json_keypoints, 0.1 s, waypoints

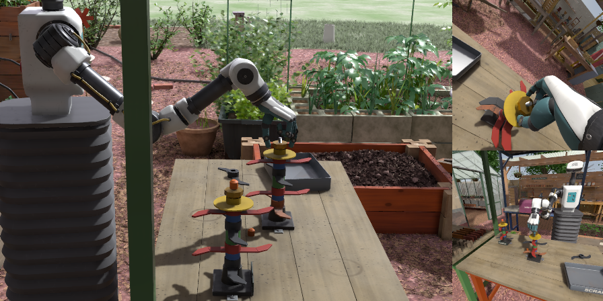R 609 -361 237, 0 0 -100, 99 -11 0, 30, tips 15 15 124, 15 78 125, 6 43 74, -9 40 62, -22 40 58. Base. Camera 190 -2082 788, 15 94 -31, 99 -15 1
{"arm": {"points": [608.8, -361.1, 356.8, 583.7, -358.4, 236.8, 633.8, -363.9, 236.8], "thumb": [15.1, 15.3, 124.4], "index": [15.4, 78.0, 125.3], "middle": [6.5, 43.4, 73.6], "ring": [-9.5, 40.1, 62.4], "little": [-22.0, 39.7, 57.9]}, "base": [0.0, 0.0, 0.000]}

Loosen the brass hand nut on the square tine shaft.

{"arm": {"points": [609.2, -359.9, 356.7, 585.3, -349.5, 236.8, 632.0, -369.9, 236.6], "thumb": [14.7, 14.6, 123.7], "index": [15.4, 78.8, 125.4], "middle": [6.5, 43.4, 73.8], "ring": [-9.4, 40.0, 63.3], "little": [-21.8, 39.7, 58.2]}, "base": [-0.3, 0.3, -0.001]}
